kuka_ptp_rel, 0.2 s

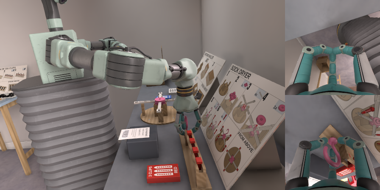R joints 73 64 -89 99 -127 92 -75, 458 -396 48, -1 0 -100, -11 -99 0, 32, tips 0 -23 146, 21 12 147, -21 12 147. L joints 87 46 -100 136 -131 100 -39, 347 179 108, 0 0 -100, -16 -99 0, 0, tips 0 8 133, 7 -4 133, -7 -3 134. Torso joints 380. Base. Camera 138 -1005 431, 24 92 -31, 95 -29 -12

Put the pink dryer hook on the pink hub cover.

R: GRIP(25.0)
R: SET_thumb({thumb_x 0.0, thumb_y -1.3, thumb_z -1.5})
R: SET_index({index_x -0.3, index_y -0.2, index_z -1.9})
R: SET_middle({middle_x 0.9, middle_y -0.9, middle_z -1.9})
L: GRIP(0.4)
